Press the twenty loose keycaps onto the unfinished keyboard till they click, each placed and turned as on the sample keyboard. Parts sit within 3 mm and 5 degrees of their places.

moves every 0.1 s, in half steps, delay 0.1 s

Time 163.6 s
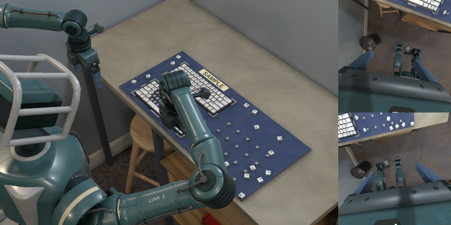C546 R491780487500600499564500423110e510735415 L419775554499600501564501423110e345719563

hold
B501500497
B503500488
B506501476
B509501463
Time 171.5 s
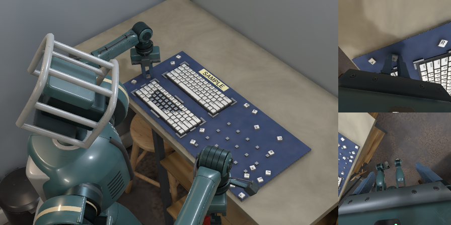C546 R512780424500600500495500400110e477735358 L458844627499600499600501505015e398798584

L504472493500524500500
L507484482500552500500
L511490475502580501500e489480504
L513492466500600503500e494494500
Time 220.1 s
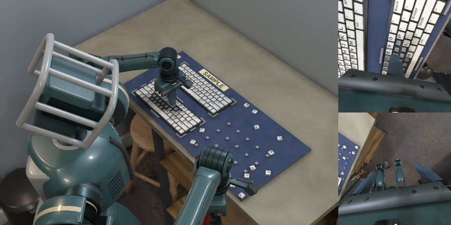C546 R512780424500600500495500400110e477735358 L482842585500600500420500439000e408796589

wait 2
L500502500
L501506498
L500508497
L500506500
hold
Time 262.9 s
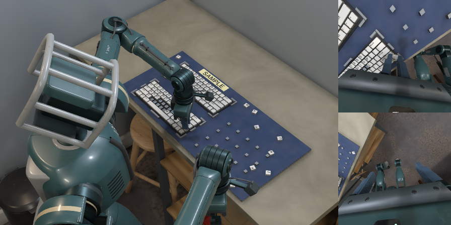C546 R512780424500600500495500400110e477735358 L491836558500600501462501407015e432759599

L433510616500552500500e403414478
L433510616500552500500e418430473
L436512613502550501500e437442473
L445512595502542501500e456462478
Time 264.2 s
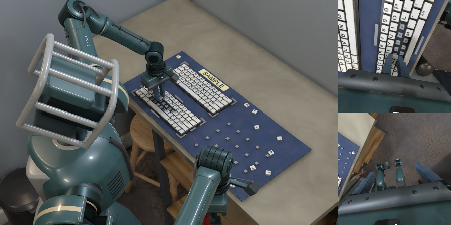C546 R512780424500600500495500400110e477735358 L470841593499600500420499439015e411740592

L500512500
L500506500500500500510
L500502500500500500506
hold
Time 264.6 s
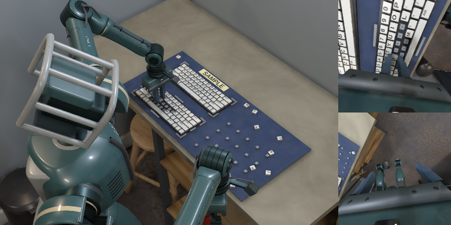C546 R512780424500600500495500400110e477735358 L470842593499600500421499439021e412741592

hold
hold
L500496500
L500494500
L500494500
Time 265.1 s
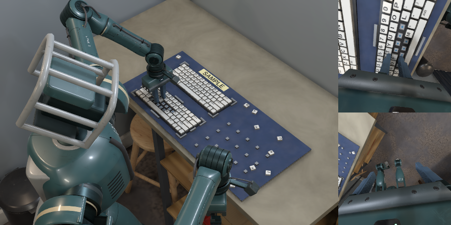C546 R512780424500600500495500400110e477735358 L470842593499600500420499439021e411741592

hold
hold
hold
L500500500500500500479
hold
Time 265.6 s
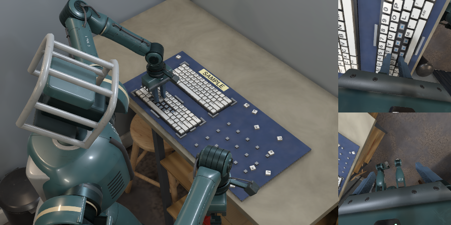C546 R512780424500600500495500400110e477735358 L470841593499600500420499439018e411741592

hold
hold
hold
hold
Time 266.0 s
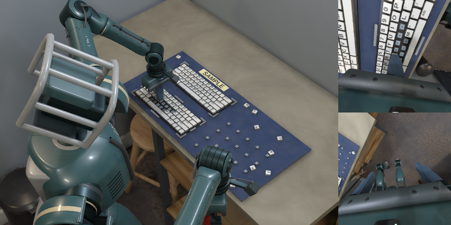C546 R512780424500600500495500400110e477735358 L470841593499600500420499439000e411741592

L500504500
L500510500
L500516500
L500518500
L500522500
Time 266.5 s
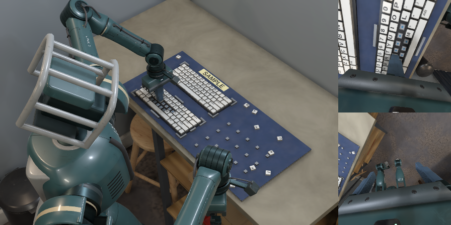C546 R512779424500600500495500400110e477735358 L470843593499600500421500439000e412741592

hold
hold
L500500500
L504482495500502500524
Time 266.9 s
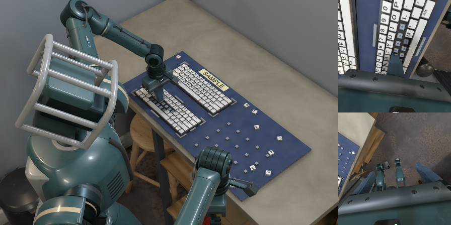C546 R512780424500600500495500400110e477735358 L470843593499600500421499439000e412741592

L516474475500506500500
L531476445500512500500
L548486415500522500500
L562488396500528500500
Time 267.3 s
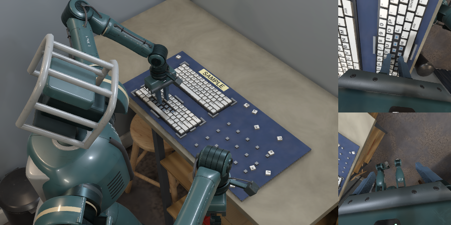C546 R512779424500600500495500400110e477735358 L476838583499600501415500447024e415742594

L569488385500530500500
L568490382500528500500
L568492382500528500500
L570494384500530500500
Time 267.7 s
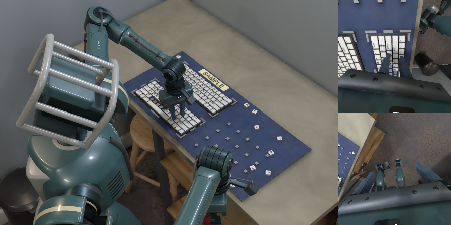C546 R512779424500600499495499400110e477735358 L490836559499600501406500466024e432758599

L570498384500530500500
L570502384498530499500e629614465
L568504382498530499500e630598445
L568504382500530500500e629578431
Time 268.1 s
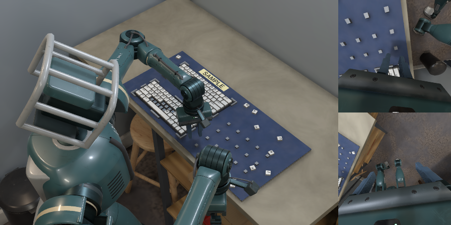C546 R512779424500600499495499400110e477735358 L505836534500600501401500487024e459782593

L568508382500530500500e622568415
L568512382500530500500e610554407
L568514382498530499500
L567516387498528499500
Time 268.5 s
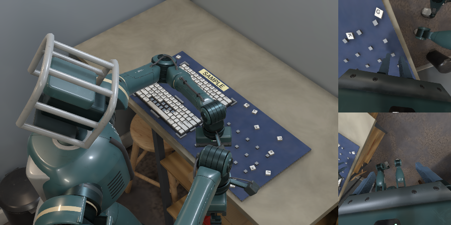C546 R512779424500600499495499400110e477735358 L520838510499600502400499508024e483794573

L556516403498524499500
L542514426500518500500
L528508455498512499500
L514506478498506499500
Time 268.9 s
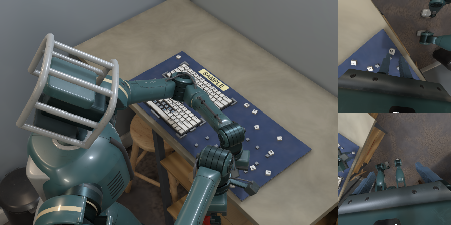C546 R512780424500600499495499400110e477735358 L529841494499600502402499522024e493796558

L506504492
L501502498
hold
hold
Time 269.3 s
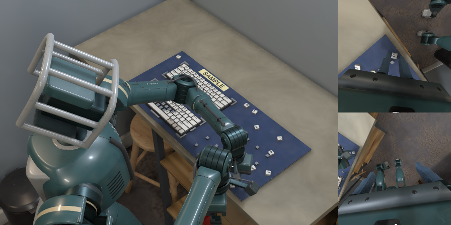C546 R512780424500600500495500400110e477735358 L530841493500600502403499523024e494797557

hold
L500510500
L500520500
L500518500
L500508500
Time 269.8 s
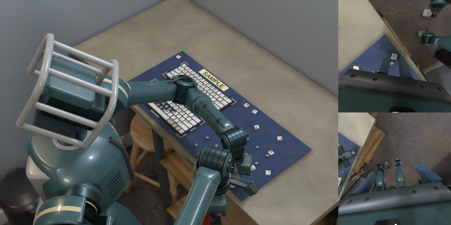C546 R512780424500600500495500400110e477735358 L530844493500600501403499523024e493798557

hold
L500502500
L500502500500502500489
hold
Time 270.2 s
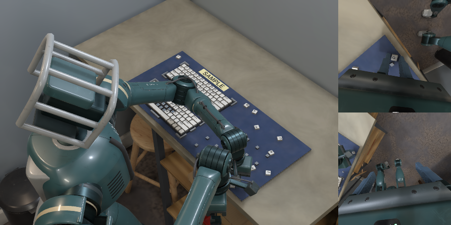C546 R512780424500600500495500400110e477735358 L530844493500600501403499523019e493798557

hold
L500500500500500500496
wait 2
L500484500
L498470506500496500500
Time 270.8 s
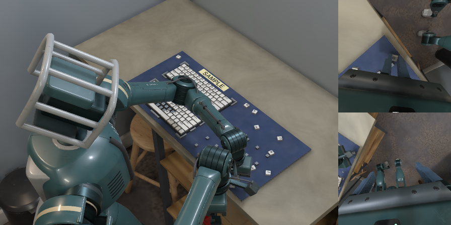C546 R512780424500600500495500400110e477735358 L530843493500600501403499524015e493798557

L485470527500482500500
L470480551500462500500
L453486581502440501500
L440486601502426501500
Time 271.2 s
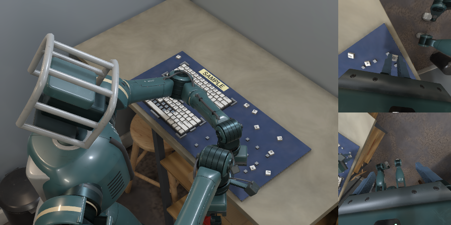C546 R512780424500600500495500400110e477735358 L524838503500600502400500498015e488796566

L434486612502420501500
L433488613500418503500
L434492612500416503500
L434496612502416501500
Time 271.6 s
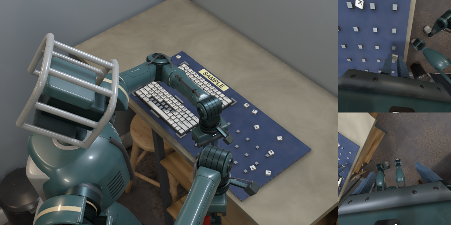C546 R512780424500600500495500400110e477735358 L510836526499600501418500443015e468790586

L434498612502418501500
L434498612500418500500
L434500612500418500500
L434504612500418500500e384368517
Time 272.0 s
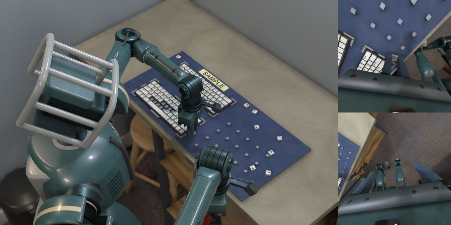C546 R512780424500600500495500400110e477735358 L496836549499600501464501407015e442769599

L436508613500418500500
L436508613500418500500
L434512615502418501500
L438514610502420501500
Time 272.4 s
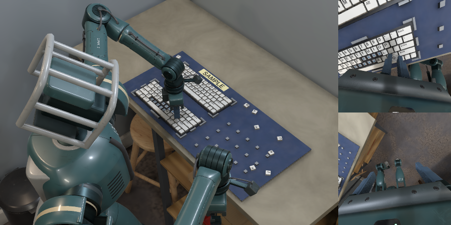C546 R512780424500600500495500400110e477735358 L483838573499600500523501403015e423746596

L448514592501434498500
L460512571501450498500
L475508545500468500500
L486504522500482500500
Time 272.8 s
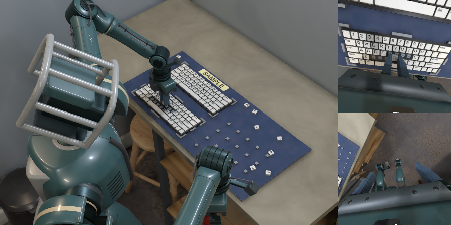C546 R512780424500600500495500400110e477735358 L474840588499600500558500419015e416738592

L495502509
hold
hold
hold
L500506500
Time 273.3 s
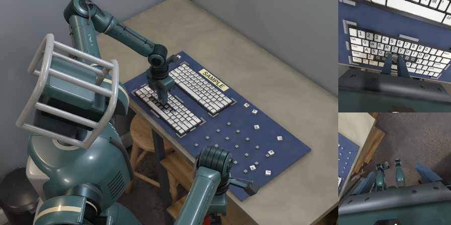C546 R512780424500600500495500400110e477735358 L473840589499600500561501421015e415738592

L500512500
L502512501
L502506501500500500510
L500502500500500500506
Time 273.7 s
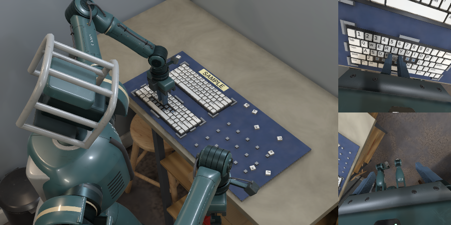C546 R512780424500600500495500400110e477735358 L473842589499600500561501421015e416739593

hold
hold
hold
L500496500
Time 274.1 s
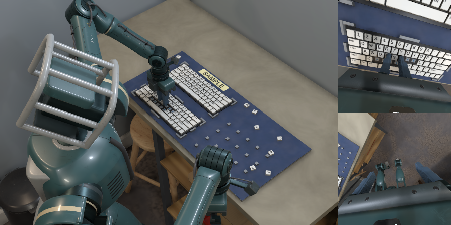C546 R512780424500600500495500400110e477735358 L473842589499600500561501421021e416739593

L500494500
hold
L500498500
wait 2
L500500500500500500479
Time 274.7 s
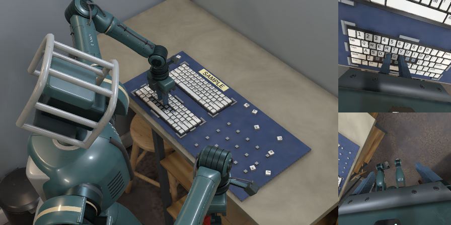C546 R512780424500600500495500400110e477735358 L473842589499600500561501421021e416738592

hold
hold
hold
hold
